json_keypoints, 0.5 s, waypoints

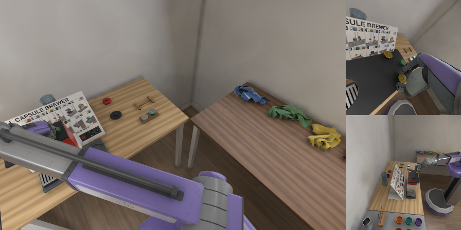R 626 358 305, 0 0 -100, 55 -83 0, 22, tips 14 29 122, 25 65 123, 6 67 123, -8 28 64, -17 31 56. Base. Camera 22 130 894, 55 -36 -75, -55 -84 0
{"arm": {"points": [625.9, 358.0, 425.0, 613.9, 376.0, 305.1, 637.2, 340.6, 304.9], "thumb": [14.0, 28.7, 121.6], "index": [24.8, 65.0, 123.2], "middle": [6.0, 67.2, 123.5], "ring": [-7.7, 27.5, 64.4], "little": [-17.1, 31.0, 56.4]}, "base": [0.0, 0.0, 0.000]}

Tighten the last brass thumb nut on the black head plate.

{"arm": {"points": [624.8, 357.9, 424.4, 599.5, 359.3, 304.5, 649.0, 358.4, 304.3], "thumb": [14.0, 24.7, 121.7], "index": [24.7, 67.9, 123.5], "middle": [6.0, 70.6, 122.5], "ring": [-7.8, 27.3, 63.9], "little": [-16.7, 31.1, 56.9]}, "base": [0.0, -0.1, 0.000]}
